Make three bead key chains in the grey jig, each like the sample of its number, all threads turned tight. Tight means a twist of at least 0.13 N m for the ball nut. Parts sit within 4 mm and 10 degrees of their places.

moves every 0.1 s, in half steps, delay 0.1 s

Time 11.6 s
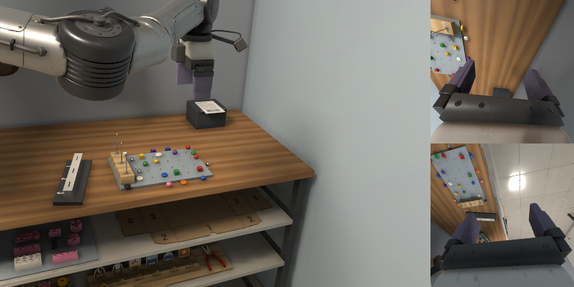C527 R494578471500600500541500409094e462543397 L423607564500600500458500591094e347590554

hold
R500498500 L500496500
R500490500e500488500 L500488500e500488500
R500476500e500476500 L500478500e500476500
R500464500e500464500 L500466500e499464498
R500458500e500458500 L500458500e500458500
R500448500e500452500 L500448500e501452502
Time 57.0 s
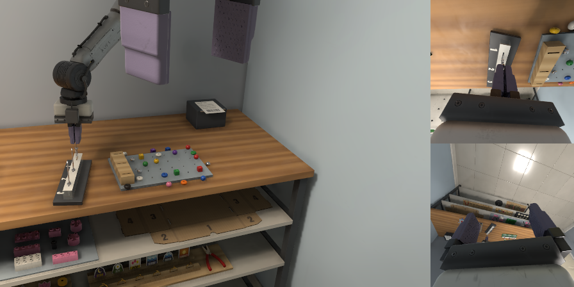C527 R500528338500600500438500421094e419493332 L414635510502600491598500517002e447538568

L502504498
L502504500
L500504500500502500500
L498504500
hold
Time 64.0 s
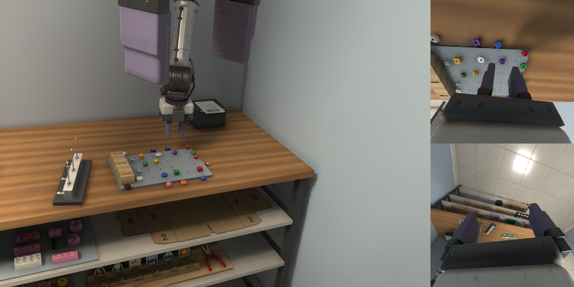C527 R500528338500600500438500421094e419493332 L483639545498600506596500528028e481517572

L543512541490504497500
L532508530494504496500
L517506515496502498500
hold
hold
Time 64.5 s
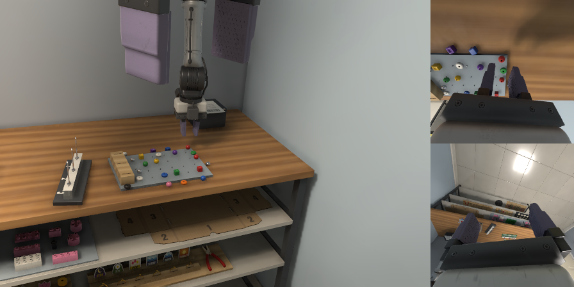C527 R500528338500600500438500421094e419493332 L490641552500600500597500525028e483516571

hold
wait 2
L498528498
L498556498
L498564494
L500550498
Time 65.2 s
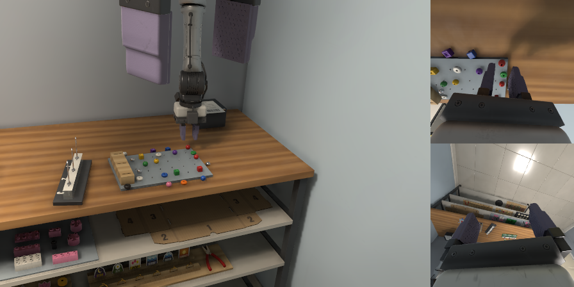C527 R500528338500600500438500421094e419493332 L490649552500600500597500526028e481524567

L502528502
hold
hold
hold
L500500500500500500472
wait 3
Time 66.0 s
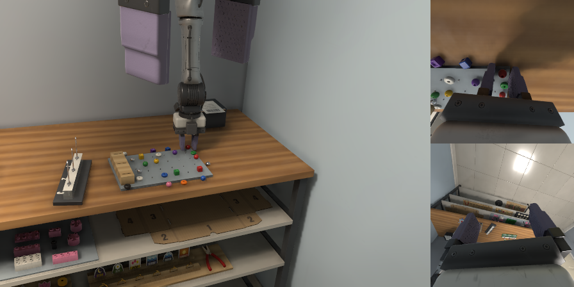C527 R500528338500600500438500421094e419493332 L490654552500600500597500526028e481527564

hold
hold
hold
hold
L490490495
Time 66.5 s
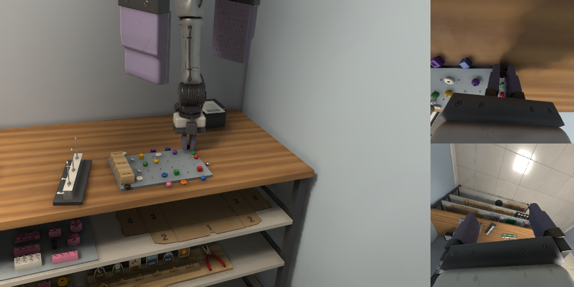C527 R500528338500600500438500421094e419493332 L490654552500600500597500526013e481527564

L471472486
L446462472
L424464458
L412468447
L405470445
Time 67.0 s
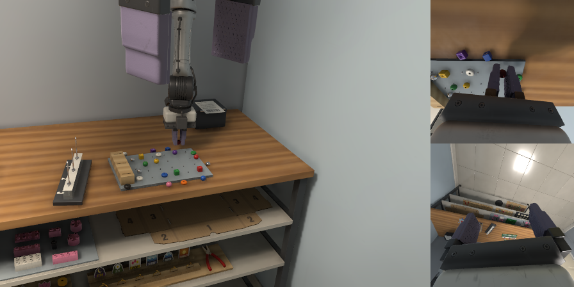C527 R500528338500600500438500421094e419493332 L478647545500600500597500525013e472523572

L406470447
L406470447
L406470447e457508509
L405470445
L405470445
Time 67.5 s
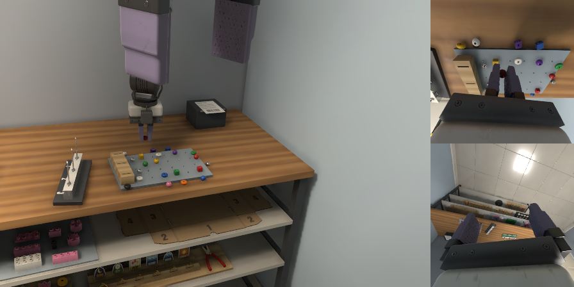C527 R500528338500600500438500421094e419493332 L453639531501600500597499526013e460525576

L404472447
L404472447
L406470447
L408470447
L412472451
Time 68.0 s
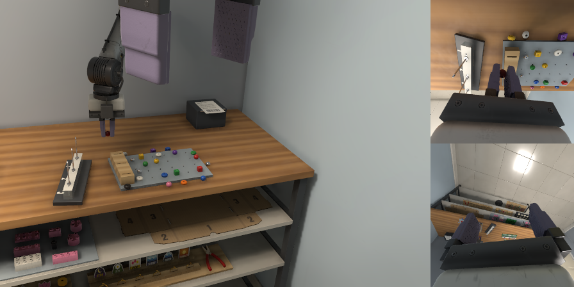C527 R500528338500600500438500421094e419493332 L429631517500600500597500526013e443530575

L424480458
L445490468
L469498482
L487502493
hold
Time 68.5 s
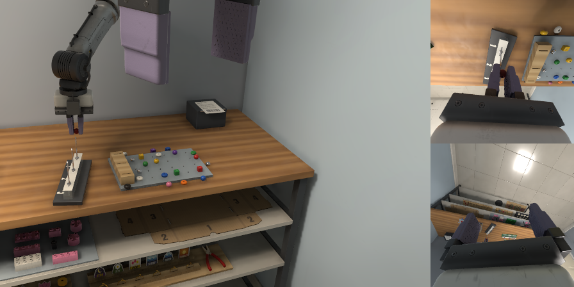C527 R500528338500600500438500421094e419493332 L414627509500600500597500526013e432533573

hold
hold
L500502500
L500506500
L500510500
L500510500
